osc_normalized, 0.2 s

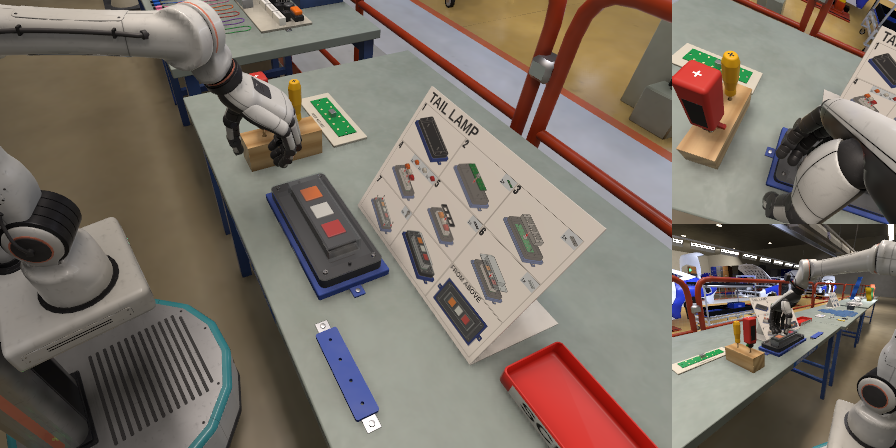R 489 -113 998, -13 26 -96, 94 -28 -21, 51, tips 21 31 176, 30 103 178, 6 104 178, -18 105 173, -39 108 155. Base. Camera 206 -824 1533, 39 58 -72, 83 -56 0

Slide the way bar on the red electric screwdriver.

[0.098, 0.262, -0.034, 0.048, 0.032, -0.061, 0.21, 0.000, 0.000, 0.000, 0.000, 0.000, 0.000, 0.000, 0.000, 0.000, 0.000, 0.000, 0.000, 0.000, 0.000, 0.000, 0.000, 0.000, 0.000]
